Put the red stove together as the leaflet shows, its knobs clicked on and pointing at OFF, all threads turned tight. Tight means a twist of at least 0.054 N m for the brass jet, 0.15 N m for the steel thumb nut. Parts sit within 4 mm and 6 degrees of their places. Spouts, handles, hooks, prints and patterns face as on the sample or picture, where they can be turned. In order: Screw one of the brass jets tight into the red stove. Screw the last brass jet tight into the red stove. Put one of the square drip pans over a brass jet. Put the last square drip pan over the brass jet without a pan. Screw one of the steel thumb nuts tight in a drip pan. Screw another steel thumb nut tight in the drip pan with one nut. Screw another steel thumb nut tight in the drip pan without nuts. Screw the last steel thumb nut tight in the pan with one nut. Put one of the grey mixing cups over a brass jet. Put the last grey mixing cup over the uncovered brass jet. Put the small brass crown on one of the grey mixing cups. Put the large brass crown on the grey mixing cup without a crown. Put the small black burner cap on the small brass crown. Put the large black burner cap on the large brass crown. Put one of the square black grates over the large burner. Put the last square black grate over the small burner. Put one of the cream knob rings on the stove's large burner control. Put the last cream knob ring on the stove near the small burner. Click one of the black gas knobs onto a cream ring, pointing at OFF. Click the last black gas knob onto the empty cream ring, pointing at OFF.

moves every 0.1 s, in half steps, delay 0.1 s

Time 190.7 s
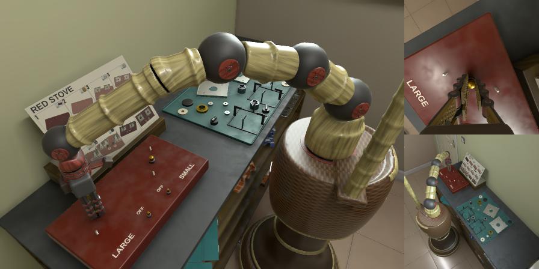C543 R415679361499600500453500588013e511570389

R504496500500618500500
R504496500500618500500
R504496500498616501500
R503496501498616501500
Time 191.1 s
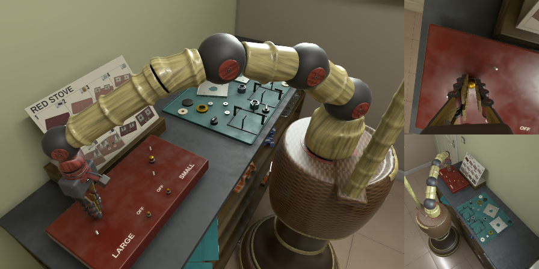C543 R415679361499600500536500593013e511570388

R503496501500616500500
R503496501500616500500
R503496501498616501500
R503496501498618501500
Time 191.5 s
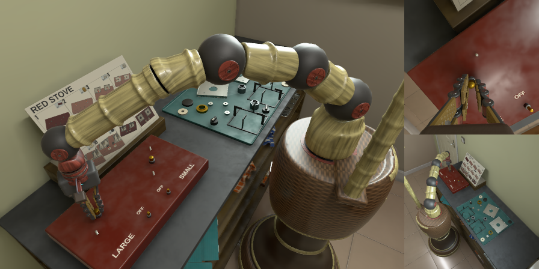C543 R415679361500600500594500535013e511571388

R503496501500618500500
R503496501501616502500
R503496501501616502500
R503496501501616502500
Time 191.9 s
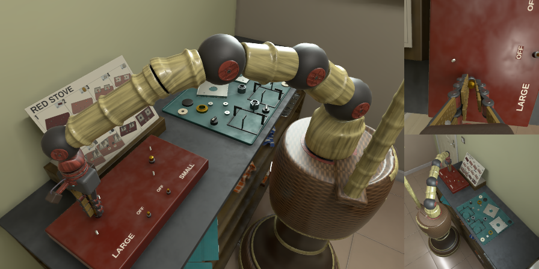C543 R415679361500600500588500453013e511571388

R504496502501610502500
R504496502501570502500
R504496502501526502500
hold
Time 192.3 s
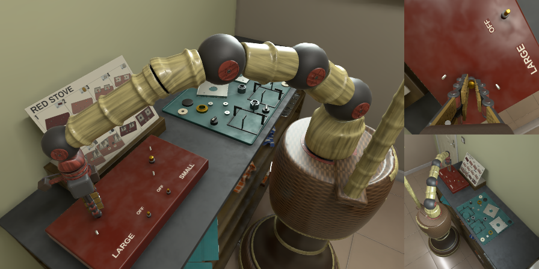C543 R415679360500600499544499410013e511571388

hold
R504496502501500502515
hold
hold
hold
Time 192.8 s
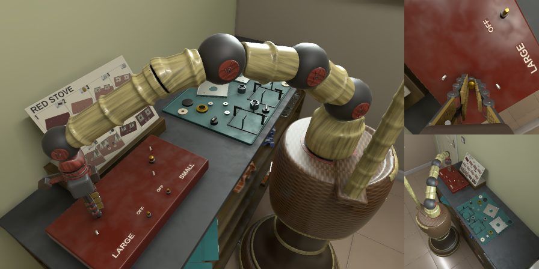C543 R415679361500600499543500410017e511570388

R503494501500500500500
hold
R503496501500492500500
R503496501500452500500
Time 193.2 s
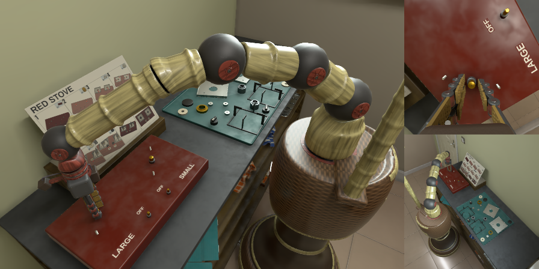C543 R415679361500600500544500410028e511570388

R503496501500410500500
R504496502498388501500
R504496502500384500500
R504494502500384500500
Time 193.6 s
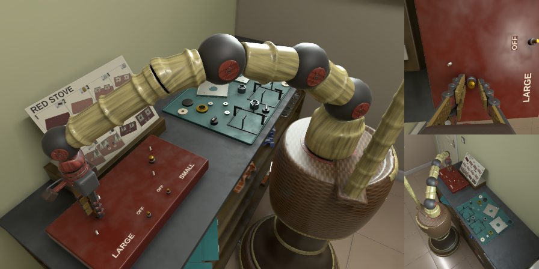C543 R415679361499600499589500454028e511570388

R503494501500384500500
R504496502500384500500
R504496502500384500500
R503496501500384500500
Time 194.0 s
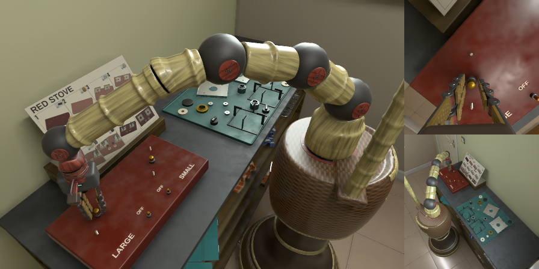C543 R415679361499600500593501536028e511570388

R503496501500382500500
R503496501500382500500
R504496502500384500500
R504494502500384500500
